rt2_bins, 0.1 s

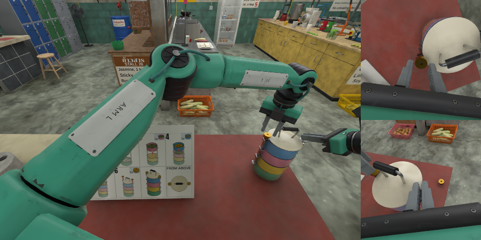R 674 -287 229, 58 58 -57, 70 -71 0, 5. L 648 -153 245, 0 1 -100, -35 -94 0, 30. Base. Camera 136 25 643, 73 25 -63, 32 -95 0

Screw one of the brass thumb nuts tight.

0 128 128 128 128 128 128 255 128 128 128 128 128 168 185 128 128 128
